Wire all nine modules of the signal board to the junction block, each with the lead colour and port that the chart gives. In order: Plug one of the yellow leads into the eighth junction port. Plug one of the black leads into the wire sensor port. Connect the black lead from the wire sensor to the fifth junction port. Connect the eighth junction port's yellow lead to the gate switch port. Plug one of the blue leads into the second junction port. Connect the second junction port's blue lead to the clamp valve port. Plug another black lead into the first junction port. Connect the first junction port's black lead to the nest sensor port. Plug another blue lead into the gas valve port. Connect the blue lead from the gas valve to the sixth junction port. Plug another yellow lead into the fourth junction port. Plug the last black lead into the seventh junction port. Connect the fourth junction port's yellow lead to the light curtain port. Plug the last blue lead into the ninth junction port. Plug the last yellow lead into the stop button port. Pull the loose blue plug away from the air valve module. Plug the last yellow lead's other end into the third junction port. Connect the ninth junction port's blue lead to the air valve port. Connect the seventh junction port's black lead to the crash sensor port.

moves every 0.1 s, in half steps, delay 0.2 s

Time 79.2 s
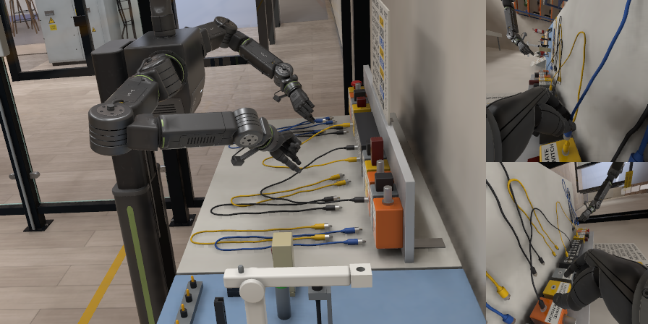C522 R519635576564576495511497599019t513517605i513562606m505537562r492534555l482532550e419589540 L545657727562576484521503598000t512467605i514452606m506463556r492466550l483467545e473584792

L523496369500506500500l500499500
L521498367500496500500t502488496i502511496r500499500l500499500
L523508385500486500500t502487496i502513496r500499499l500499499
L531524416498476498500t502485495i502514495m500499499
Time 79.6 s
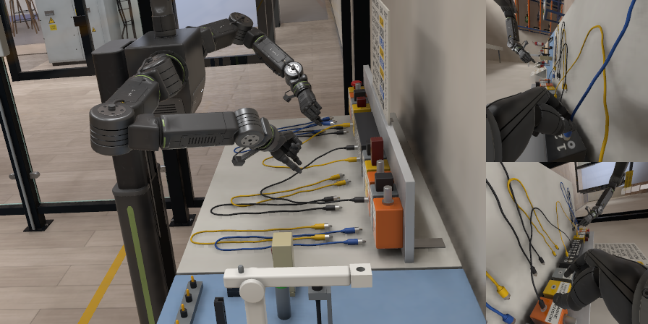C522 R519635576564577495511497599019t513517605i513562606m505537562r492534555l482532550e419589540 L550654707560577478532503595000t512467605i513452606m506463554r492465549l482466544e489581784

L533536454498470498500t502484494i502515494
L530538483498472498500t503482493i503516493
L522530498500478500500i503516494r500499499
L512520503
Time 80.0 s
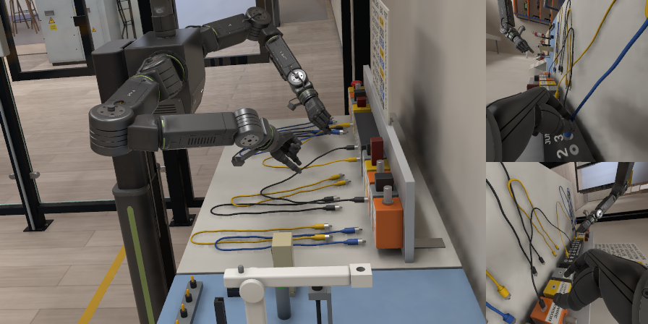C522 R519635575564576495512497599019t513517605i513562606m505537562r492534555l482532550e419589540 L555657691562577484522503598000t512467606i513453606m506462553r492464548l482465543e504577771

L506508503t502484495i502514495
L502502502500496498500t501488496i501510496
L500500502500498498500t501489497i501508497m500500501r500501501
Lm500501501l500500501
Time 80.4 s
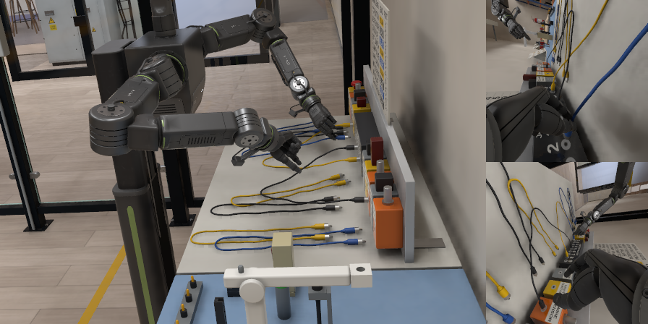C522 R519635575564576495511497599019t513517605i513562606m505537562r492534555l482532550e419589540 L558662691563577489513503599000t512467606i514453606m506462553r492464547l482465543e507578767

Lm500501502r500501502
hold
hold
hold
